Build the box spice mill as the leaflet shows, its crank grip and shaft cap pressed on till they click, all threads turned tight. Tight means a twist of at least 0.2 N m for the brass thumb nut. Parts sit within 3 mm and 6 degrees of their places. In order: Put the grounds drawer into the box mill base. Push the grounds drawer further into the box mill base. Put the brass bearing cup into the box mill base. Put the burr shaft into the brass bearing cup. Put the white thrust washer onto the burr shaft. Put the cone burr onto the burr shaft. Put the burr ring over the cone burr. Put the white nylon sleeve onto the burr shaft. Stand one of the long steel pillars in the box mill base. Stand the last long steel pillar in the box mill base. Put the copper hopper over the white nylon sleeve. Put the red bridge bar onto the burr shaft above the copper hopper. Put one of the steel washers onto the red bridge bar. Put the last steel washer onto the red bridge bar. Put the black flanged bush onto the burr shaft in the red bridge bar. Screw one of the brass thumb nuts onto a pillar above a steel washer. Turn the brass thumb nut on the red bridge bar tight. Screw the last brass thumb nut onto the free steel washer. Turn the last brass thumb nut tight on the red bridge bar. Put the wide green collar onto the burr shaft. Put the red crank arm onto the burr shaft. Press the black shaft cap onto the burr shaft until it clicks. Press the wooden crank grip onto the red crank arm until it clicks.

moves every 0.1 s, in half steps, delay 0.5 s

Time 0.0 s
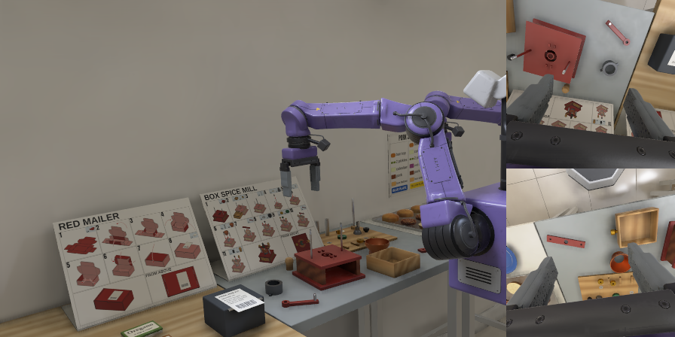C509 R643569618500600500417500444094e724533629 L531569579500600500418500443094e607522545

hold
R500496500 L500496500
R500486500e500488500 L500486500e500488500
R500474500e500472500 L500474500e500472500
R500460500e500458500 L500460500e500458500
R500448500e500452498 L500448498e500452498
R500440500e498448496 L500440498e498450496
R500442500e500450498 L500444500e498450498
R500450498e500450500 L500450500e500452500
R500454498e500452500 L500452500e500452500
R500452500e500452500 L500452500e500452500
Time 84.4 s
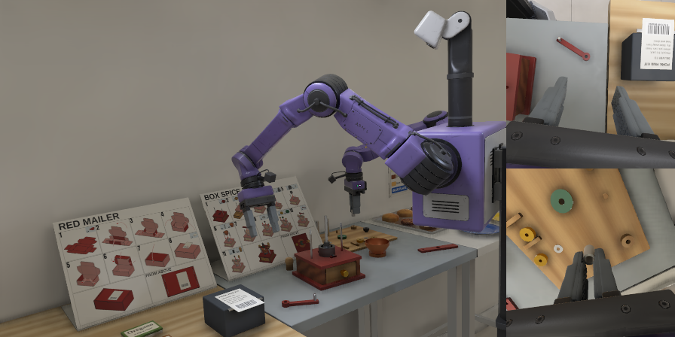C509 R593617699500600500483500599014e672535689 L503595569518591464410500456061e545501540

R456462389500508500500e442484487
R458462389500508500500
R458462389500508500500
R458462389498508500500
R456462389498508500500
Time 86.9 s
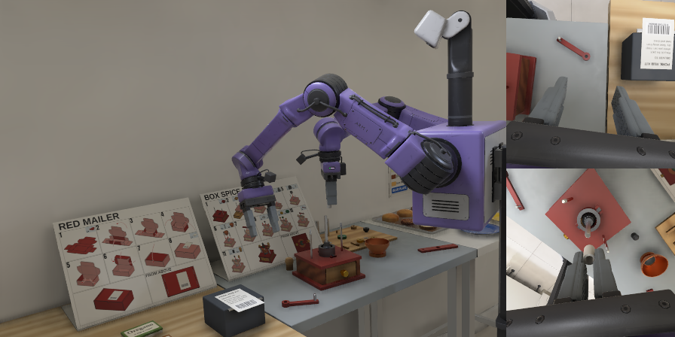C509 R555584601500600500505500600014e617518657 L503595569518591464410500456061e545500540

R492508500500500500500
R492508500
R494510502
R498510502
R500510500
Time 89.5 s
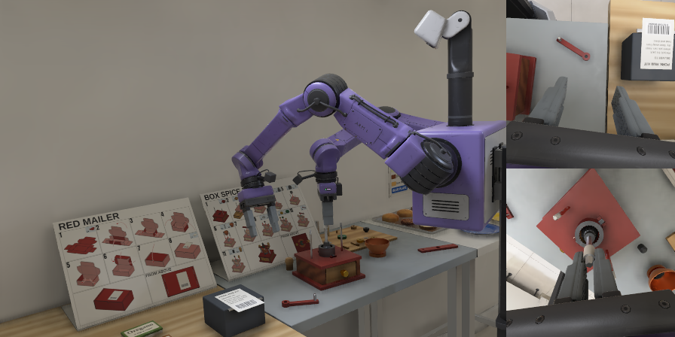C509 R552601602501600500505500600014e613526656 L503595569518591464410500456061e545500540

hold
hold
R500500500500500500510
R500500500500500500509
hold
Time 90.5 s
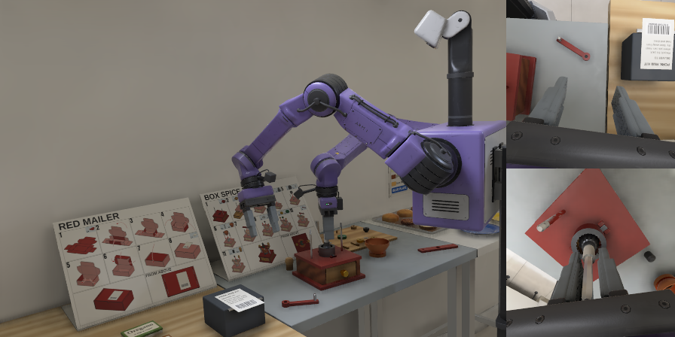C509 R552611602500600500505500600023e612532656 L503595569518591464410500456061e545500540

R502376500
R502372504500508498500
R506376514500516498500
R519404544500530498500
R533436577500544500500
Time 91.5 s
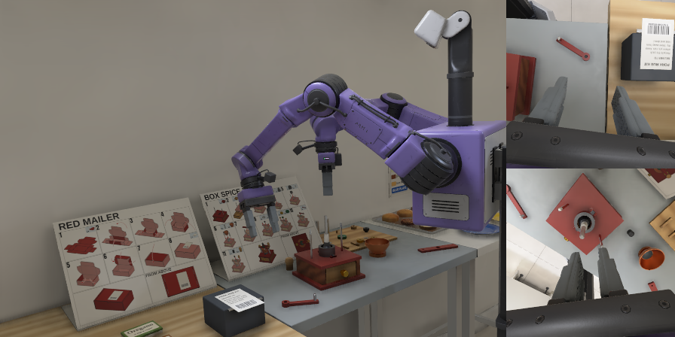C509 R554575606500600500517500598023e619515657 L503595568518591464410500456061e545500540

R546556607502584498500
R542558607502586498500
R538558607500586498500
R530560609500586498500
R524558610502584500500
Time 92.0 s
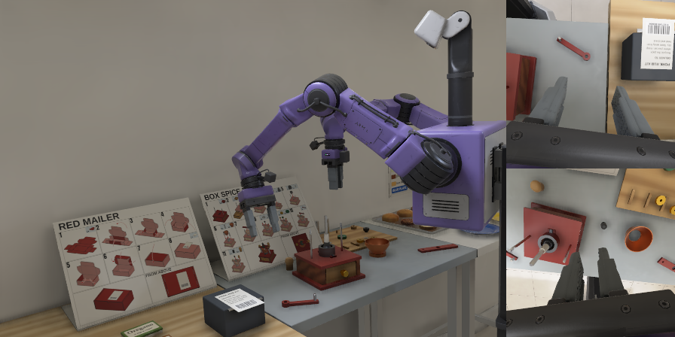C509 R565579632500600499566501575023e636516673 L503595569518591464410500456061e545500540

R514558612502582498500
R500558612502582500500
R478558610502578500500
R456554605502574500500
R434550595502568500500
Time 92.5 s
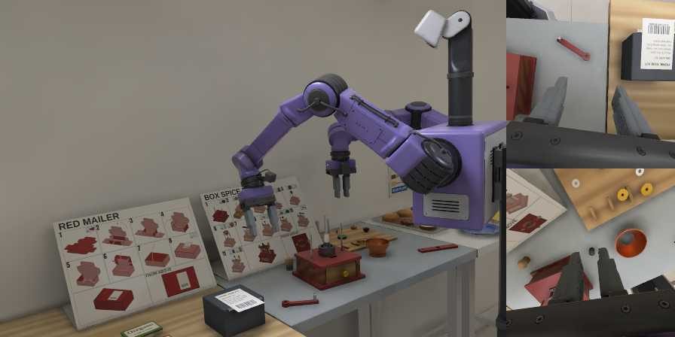C509 R574592657500600499599500515023e651525684 L503595569518591464410500456061e545500540

R422548585502562500500
R421552571502550500500
R433554557502540502500
R459538533502524502500
R482516514
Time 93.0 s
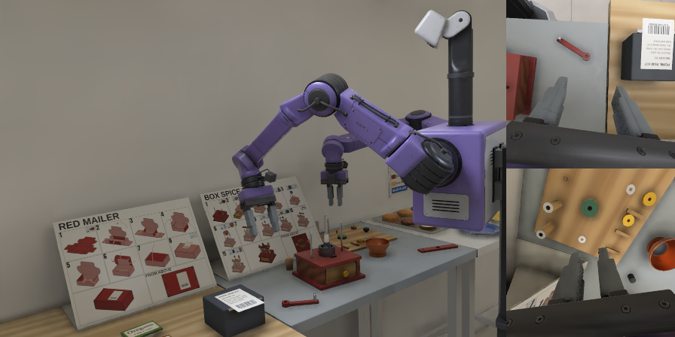C509 R570605683501600499588499453023e653533686 L503595569518591464410500456061e545500540

hold
hold
R498500498
hold
R498504500
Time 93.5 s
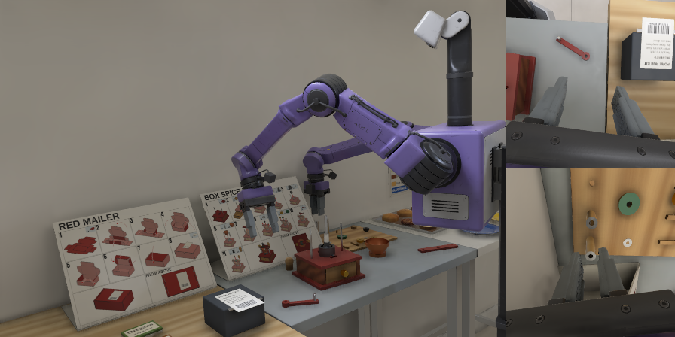C509 R556616697501600500567499426023e636542681 L503595569518591464410500456061e545500540

R498516498
R500532496
R500546496
R500548498500500502500
R500542500
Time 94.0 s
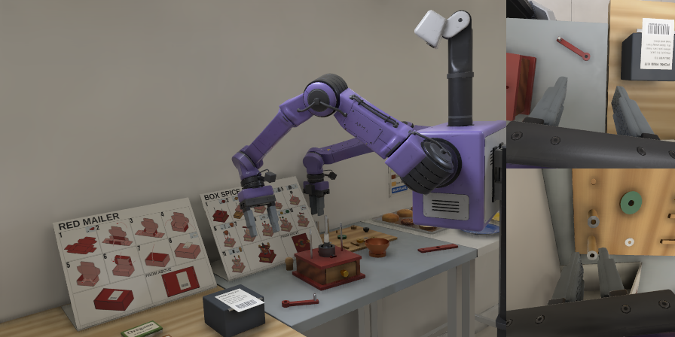C509 R556616697501600500567500426023e636542680 L503595569518591464410500456061e545500540

R500530500
R500518500
hold
hold
hold
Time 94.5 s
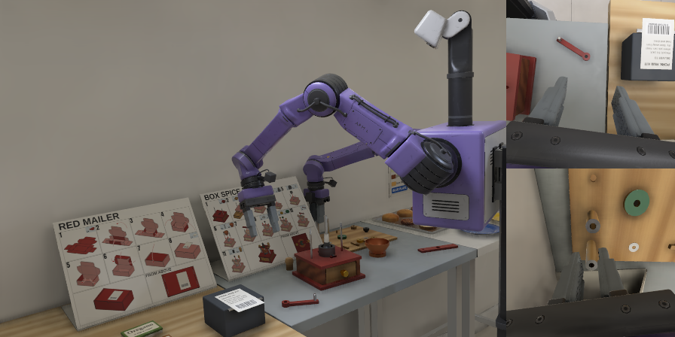C509 R556625696500600500567500426023e635546680 L503595569518591464410500456061e545500540

R500500500500500500477
hold
hold
hold
R500478500
R502442500
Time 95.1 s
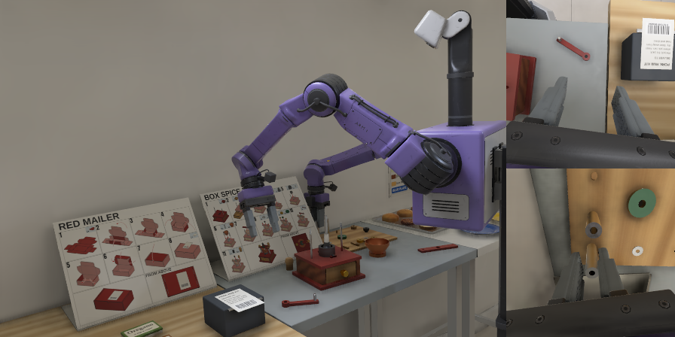C509 R556628696500600500567500426023e634548680 L503595569518591464410500456061e545500540

R514414484
R535414453
R557432423
R570452405
R564464393
R548468383
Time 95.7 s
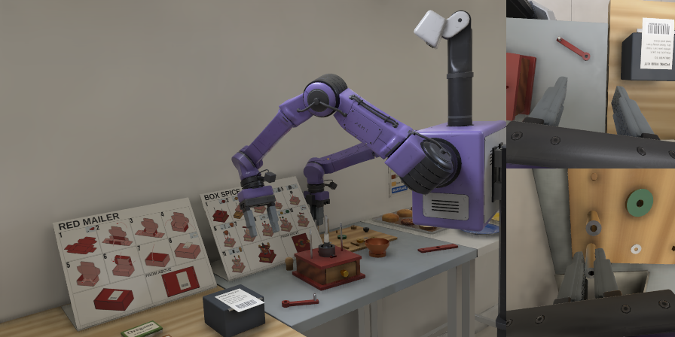C509 R556624696500600500567500426015e635546680 L503595569518591464410500456061e545500540

R522466378
R500464374
R482462374
R468462377
R460464381
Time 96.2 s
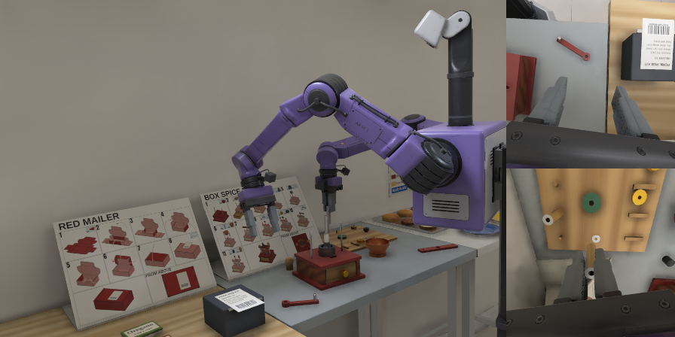C509 R567609680499600501567501426015e649536686 L503595569518591464410500456061e545500540

R452464383
R448464385
R444464387
R442464389
R440464389
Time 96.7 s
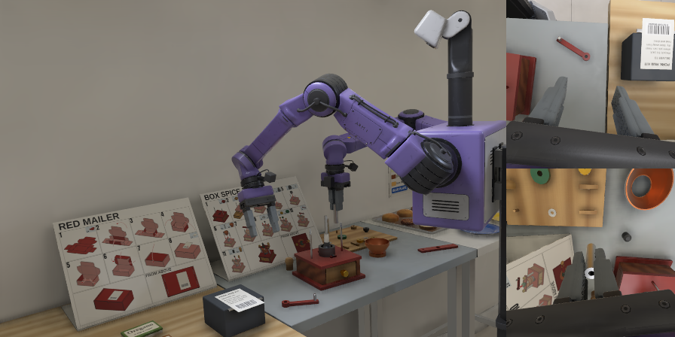C509 R567601652500600501567501426015e644531683 L503595569518591464410500456061e545500540

R438464389
R438464389
R440466395
R444468401
R457476425
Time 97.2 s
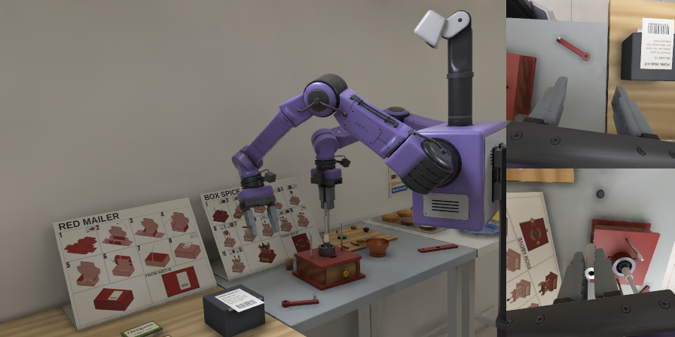C509 R555593625500600500567500426015e625527670 L503595569518591464410500456061e545500540

R475486460
R492494490
hold
hold
hold
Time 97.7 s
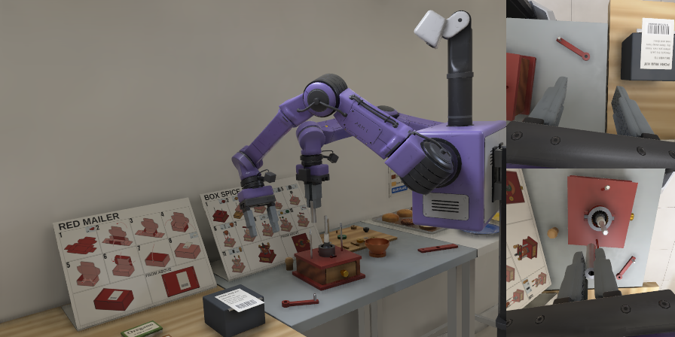C509 R541585600501600500567500426015e609525648 L503595569518591464410500456061e545500540

R500500498
hold
R500500498
hold
hold
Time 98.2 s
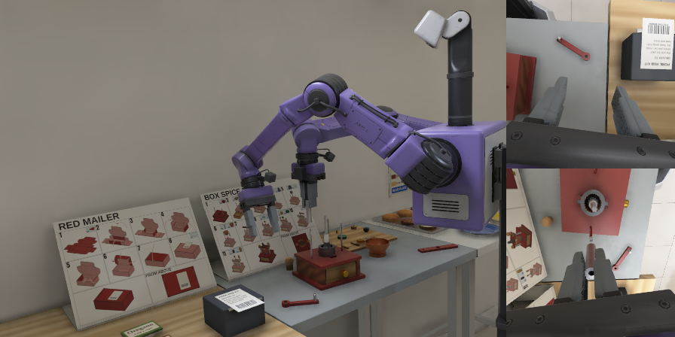C509 R538583595500600500567500426015e607525643 L503595569518591464410500456061e545500540

R500502500
R502506500
R502510502
R504510504
R504510504
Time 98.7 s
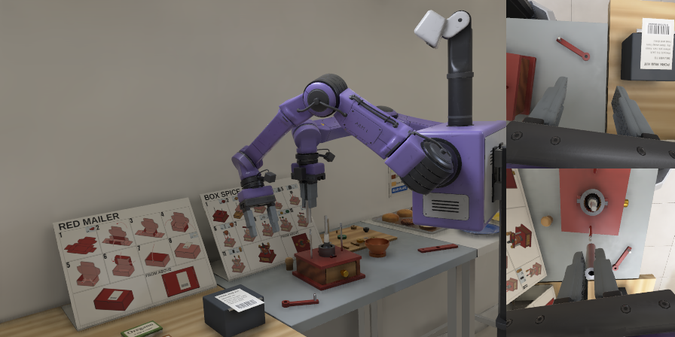C509 R537583595500600500567500426015e607525643 L503595569518591464410500456061e545500540

R504510504
R502510502
R502510502
R502510500
R502510502
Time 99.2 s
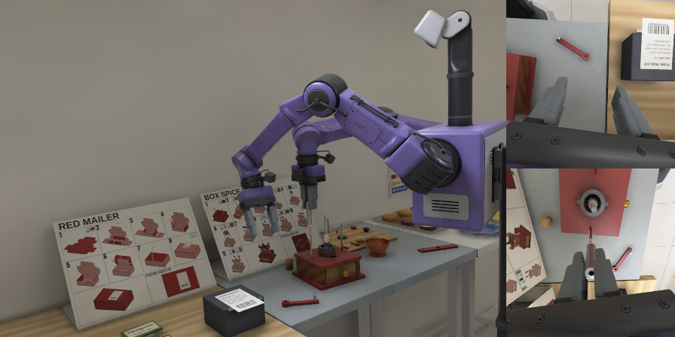C509 R538585595500600500567500426015e607526643 L503595569518591464410500456061e545500540

R502508500
R500506500
R500506500
R500506500
R500506500
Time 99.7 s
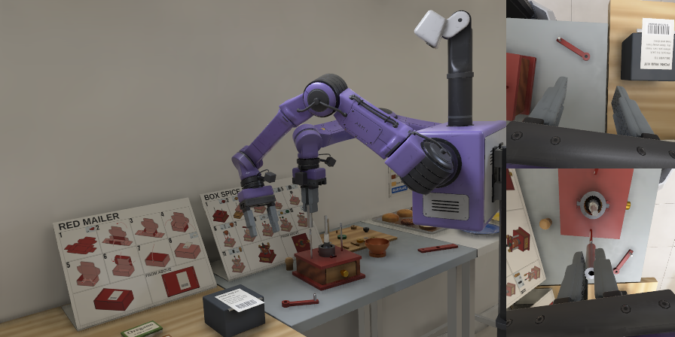C509 R538587596500600500567500426015e607527644 L503595569518591464410500456061e545500540

R500506500
R500508500
R502508500
R502510500
R502512500
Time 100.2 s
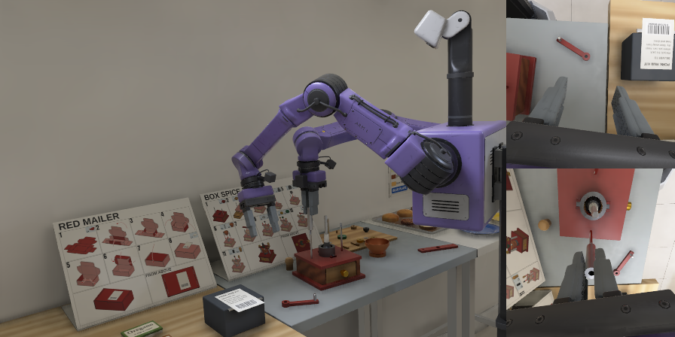C509 R538589596500600500567500426015e607528645 L503595569518591464410500456061e545500540

R500512500
R500512500
R500508500
hold
hold
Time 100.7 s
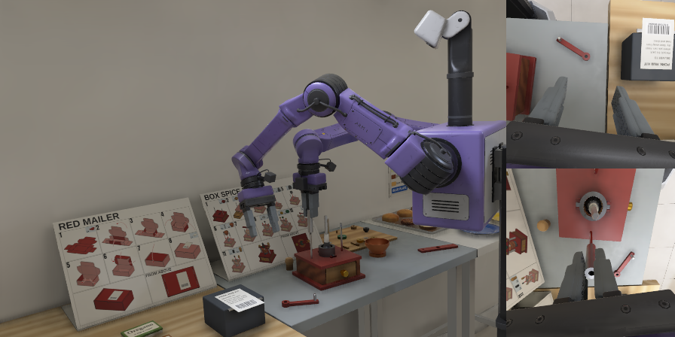C509 R538591596500600500567500426015e606529645 L503595569518591464410500456061e545500540

hold
hold
hold
R502498502
hold
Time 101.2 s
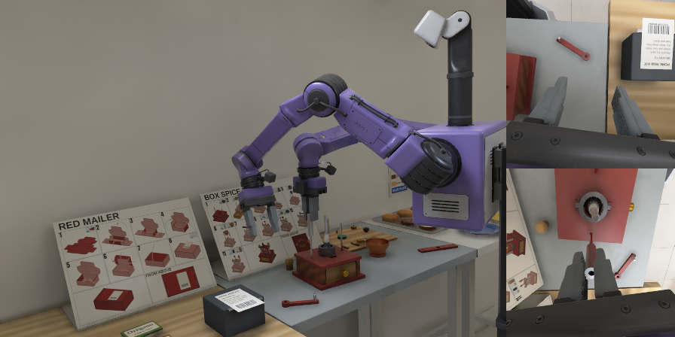C509 R538594596500600500567500426015e606531645 L503595569518591464410500456061e545500540

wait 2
R500516500
R500532500
R502550500
R502556500
R500560500
R500560500
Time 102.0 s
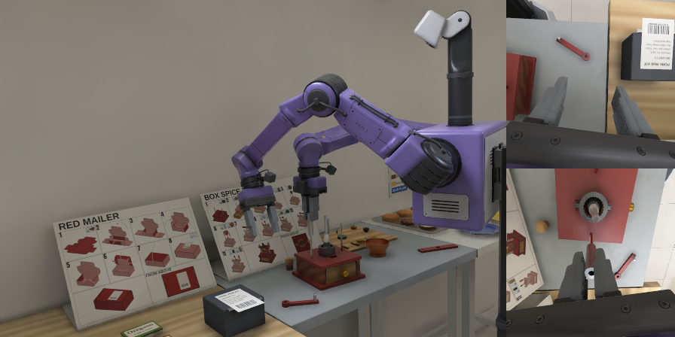C509 R538594596500600500567500426015e606530645 L503595569518591464410500456061e545500540

R502550500
R502538500
R502520500
hold
hold
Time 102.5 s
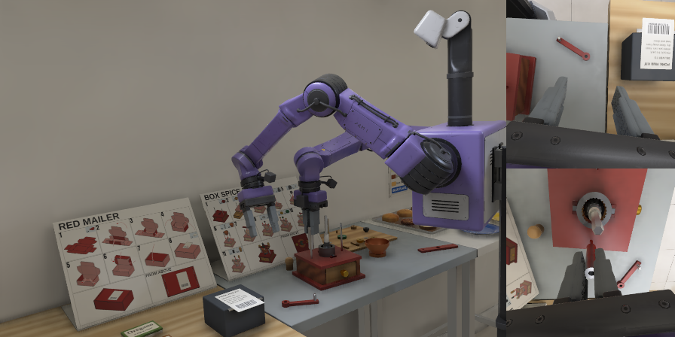C509 R538606596500600500567500426015e605536645 L503595569518591464410500456061e545500540

hold
R500500500500500500513
hold
hold
hold
R500478500
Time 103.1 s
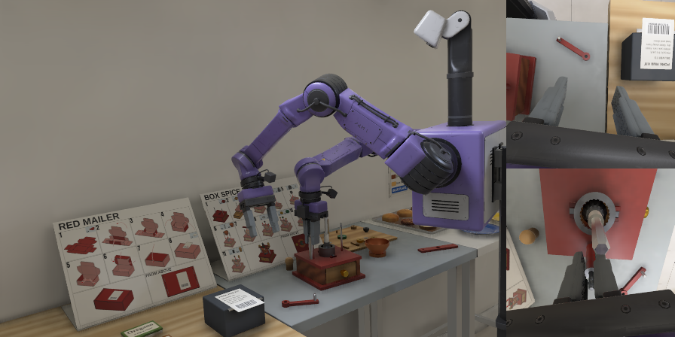C509 R538612596500600500567500426015e605541645 L503595569518591464410500456061e545500540

R500444500
R500406502
R502386504
R498380516
R495386534
R487412564
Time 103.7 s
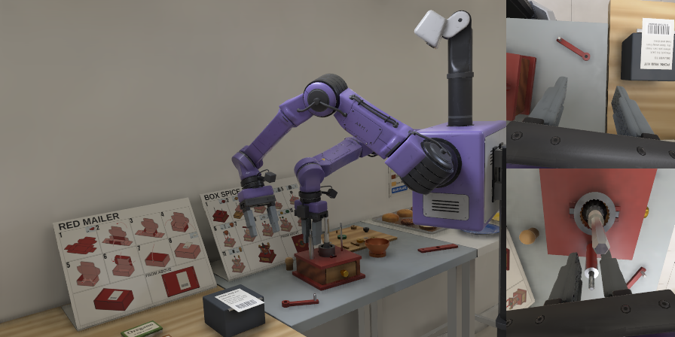C509 R538612596500600500567500426028e605540645 L503595569518591464410500456061e545500540

R484450594
R486488614
R496512624
R508524624
R520526622
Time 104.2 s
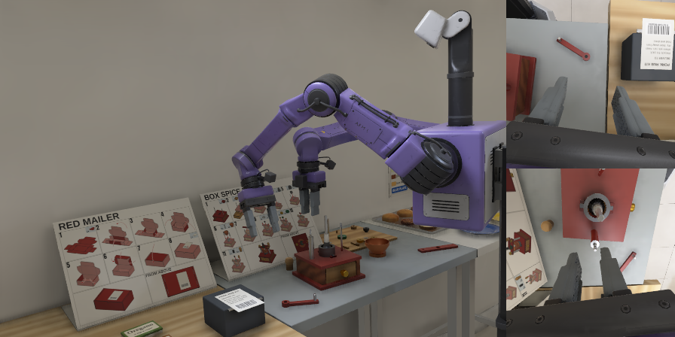C509 R538587599499600500567500426028e607527646 L503595569518591464410500456061e545500540

R530528619
R534526619
R538528617
R542526617
R544526615
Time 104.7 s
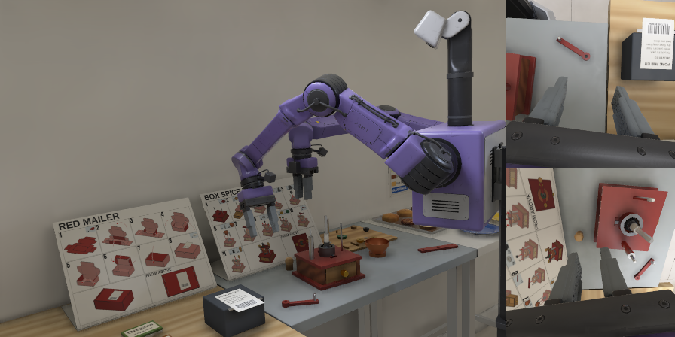C509 R536583624500600500567500426028e614525656 L503595569518591464410500456061e545500540

R546526615
R548528613
R548530613
R548534611
R546540611
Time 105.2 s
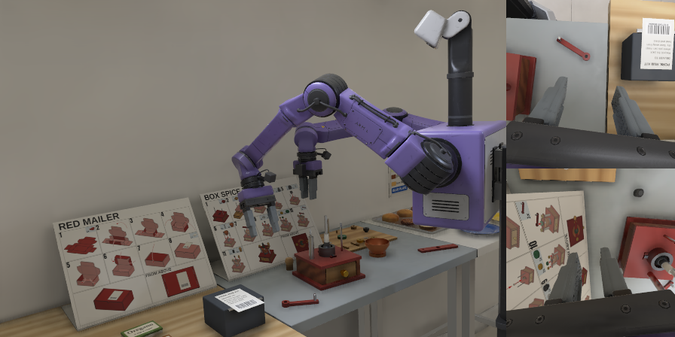C509 R544589651499600500567500426028e626528671 L503595569518591464410500456061e545500540

R546550607
R542560601
R536572585
R527582564
R517570538
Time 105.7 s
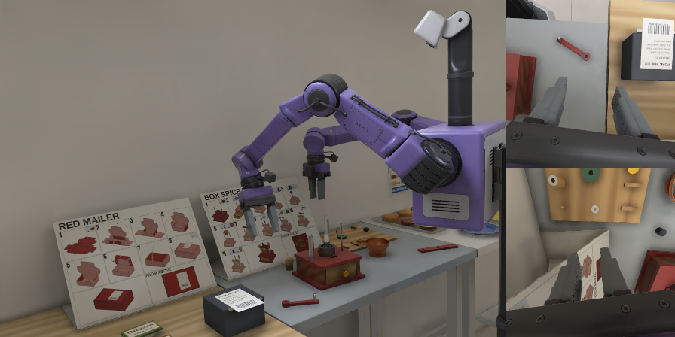C509 R555596678499600500567500426028e639531680 L503595569518591464410500456061e545500540

R508540518
hold
hold
hold
hold
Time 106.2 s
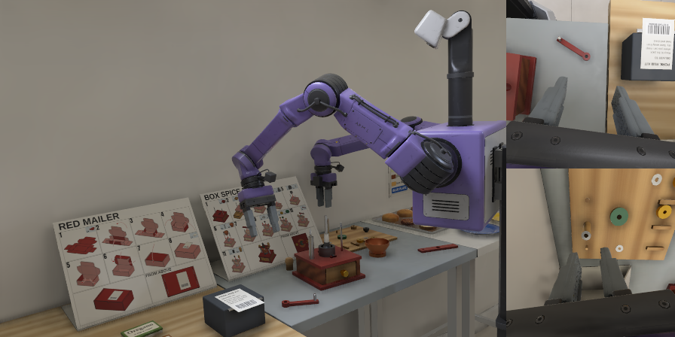C509 R564611700500600500567500426028e645539685 L503595569518591464410500456061e545500540

R500518500
R500536498
R500548498
R500548498
R500540500
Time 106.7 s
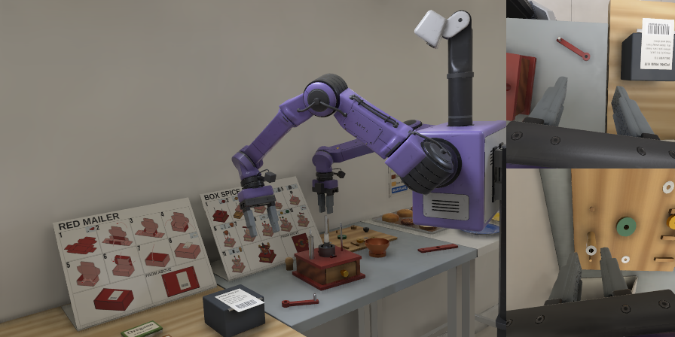C509 R565616702500600500567500426028e645541685 L503595569518591464410500456061e545500540

R502532500
R500516500500500500500
hold
hold
hold
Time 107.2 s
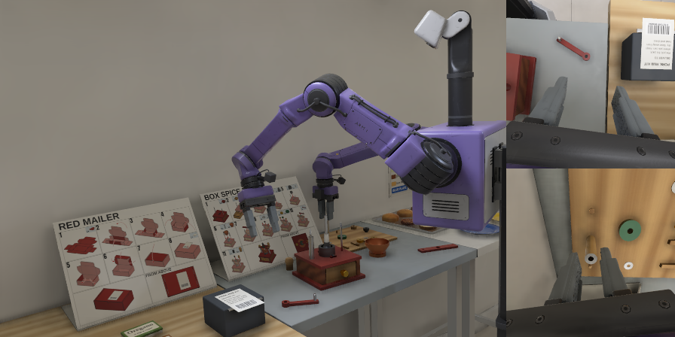C509 R565623702500600500567500426028e644545685 L503595569518591464410500456061e545500540

R500500500500500500472
hold
hold
hold
R500480498
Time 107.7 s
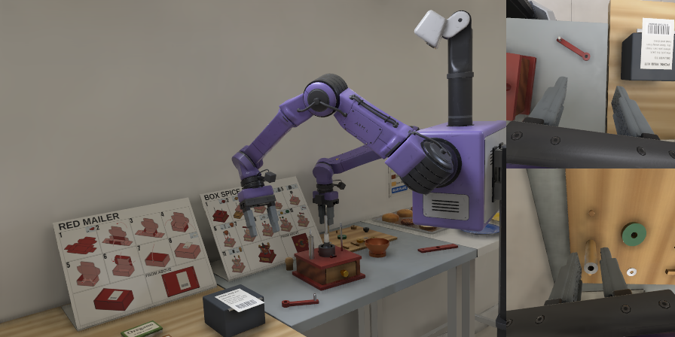C509 R565628702500600500567500426028e643547684 L503595569518591464410500456061e545500540

R500446496
R500424476500498500500
R499424440500496500500
R498438406500494500500
R496448388500492498500
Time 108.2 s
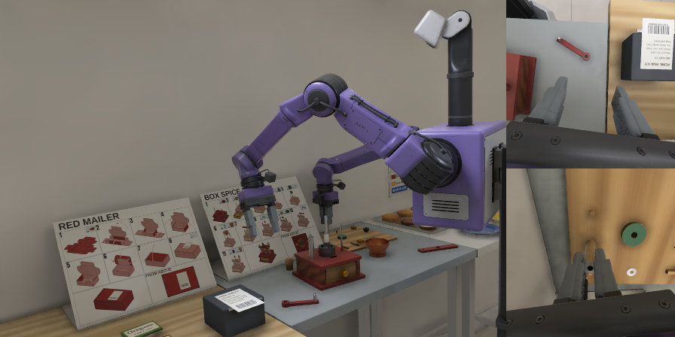C509 R565628702500600500567500426015e643547684 L503595569518591464410500456061e545500540

R498454384498490498500
R498458384498490498500
R498458382498490500500
R496458382500490500500
R496458382500488500500
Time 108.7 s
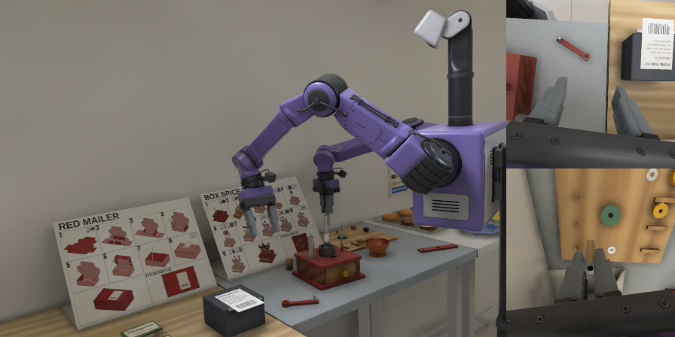C509 R565613690499600501569501428015e647539685 L503595569518591464410500456061e545500540

R496458382500488500500
R496458382498488500500
R498458384498490498500
R498458384498490498500
R498458384500490500500
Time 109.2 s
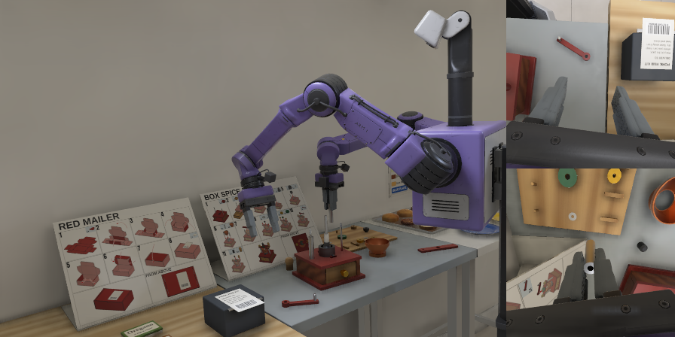C509 R564603663500600500575500434015e645533684 L503595569518591464410500456061e545500540

R496458384500490500500
R496458384500490500500
R498460388498492500500
R498462396498494500500
R499472422498496500500
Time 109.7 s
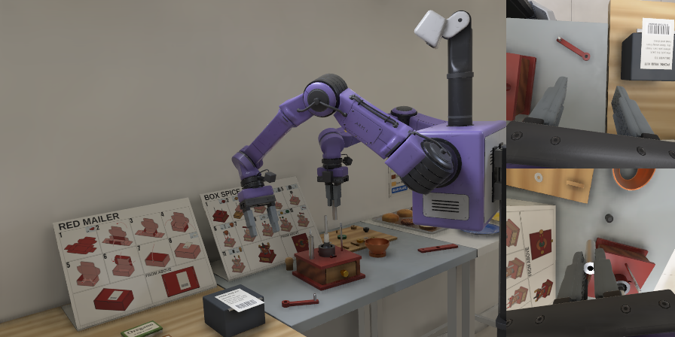C509 R563593636501600500580500441015e636528678 L503595569518591464410500456061e545500540

R499484458
hold
hold
hold
hold
